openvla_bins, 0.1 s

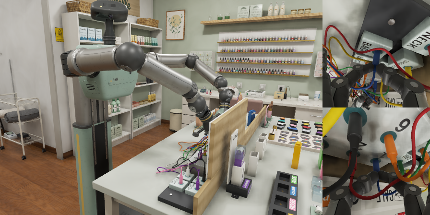R 287 157 1022, 58 74 33, -18 -27 95, 0, tips 0 -5 142, 23 93 136, 0 9 145, -23 94 136. L 326 144 1190, -19 90 -39, 97 12 -19, 1, tips 0 8 143, 23 -85 142, 0 -10 146, -23 -88 141. Base. Camera 1323, 1 -97 -23

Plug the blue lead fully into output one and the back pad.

128 125 127 128 128 128 0 128 126 128 128 128 128 128 130 128 128 129 127 129 125 126 128 128 128 0 128 131 130 128 126 126 128 125 130 128 128 128 128 128 128
